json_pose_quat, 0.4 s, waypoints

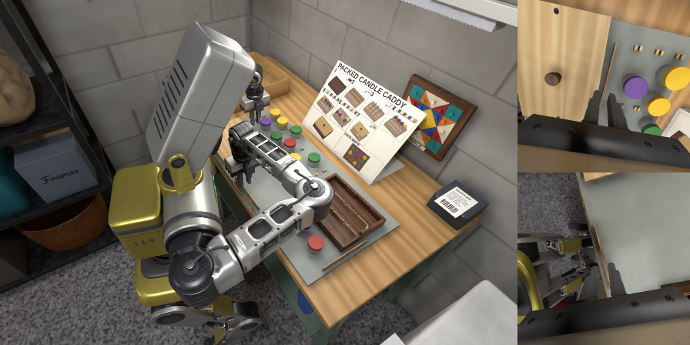R 212 156 79, 0 0 -100, 95 31 0, 18. L 317 459 86, 0 0 -100, 96 27 0, 14. Base. Camera 117 -467 818, 15 65 -74, 97 -23 -1
{"right": {"position": [0.212, 0.156, 0.079], "rotation": [0.000, 0.587, 0.810, 0.000], "gripper": 0.018}, "left": {"position": [0.317, 0.459, 0.086], "rotation": [0.002, 0.606, 0.796, 0.001], "gripper": 0.014}, "base": [0.000, 0.000, 0.000]}

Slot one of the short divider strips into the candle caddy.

{"right": {"position": [0.213, 0.156, 0.037]}, "left": {"position": [0.318, 0.460, 0.086], "rotation": [0.000, 0.605, 0.796, 0.003]}}
